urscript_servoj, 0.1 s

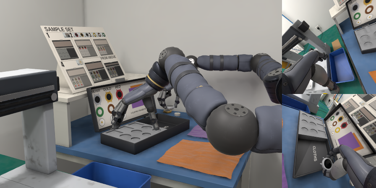R joints 63 106 -65 93 113 -55 -28, 407 -594 100, 0 0 -100, 98 19 0, 37, tips 15 20 124, 24 71 126, 6 72 125, -10 43 56, -22 42 51. L joints 89 5 -70 85 55 -91 58, 572 -88 165, 0 0 -100, -97 26 0, 96, tips 15 12 123, 21 -106 124, 4 -106 125, -13 -107 122, -28 -104 102. Torso joints 598. Base. Camera 584 754 432, -3 -98 -20, -100 3 0
servoj([1.0999, 1.8528, -1.1299, 1.6254, 1.9792, -0.9590, -0.4883]) # right
rq_move(157) # right
set_thumb([0.015, 0.020, 0.124]) # right
set_index([0.024, 0.071, 0.126]) # right
set_middle([0.006, 0.072, 0.125]) # right
set_ring([-0.010, 0.043, 0.056]) # right
set_little([-0.022, 0.042, 0.051]) # right
servoj([1.5535, 0.0953, -1.2282, 1.4866, 0.9527, -1.5895, 1.0152]) # left
rq_move(0) # left
set_thumb([0.015, 0.012, 0.123]) # left
set_index([0.021, -0.106, 0.124]) # left
set_middle([0.004, -0.106, 0.125]) # left
set_ring([-0.013, -0.107, 0.122]) # left
set_little([-0.028, -0.104, 0.102]) # left
set_torso([0.598])
set_base([0.000, 0.000, 0.0000])

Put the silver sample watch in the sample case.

servoj([1.0950, 1.7490, -1.0632, 1.6380, 1.9342, -1.0131, -0.4826]) # right
rq_move(196) # right
set_thumb([0.016, 0.035, 0.121]) # right
set_index([0.023, 0.064, 0.124]) # right
set_middle([0.006, 0.065, 0.123]) # right
set_little([-0.022, 0.042, 0.050]) # right
set_base([0.000, 0.000, 0.0003])
